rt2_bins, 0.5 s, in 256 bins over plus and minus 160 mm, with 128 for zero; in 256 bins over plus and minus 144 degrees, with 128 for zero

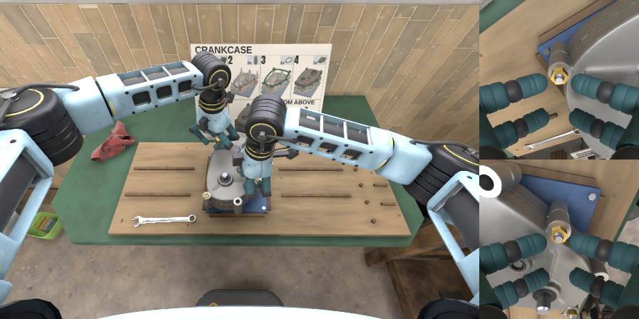R 400 -29 110, -1 8 -100, -99 -17 0, 17, tips 19 -17 109, 19 16 109, -19 17 109, -19 -17 109. L 523 70 111, -7 4 -100, -51 -86 0, 17, tips 19 17 109, 19 -17 109, -19 -16 109, -19 17 109. Base. Head 0 55. Camera 127 0 606, 57 0 -82, 0 -100 0

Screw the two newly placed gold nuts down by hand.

0 118 115 128 128 128 183 216 128 128 128 128 128 128 128 128 128 128 128 128 131 112 128 128 128 183 215 128 128 128 128 128 128 128 128 128 128 128 128 128 128 128 128 128
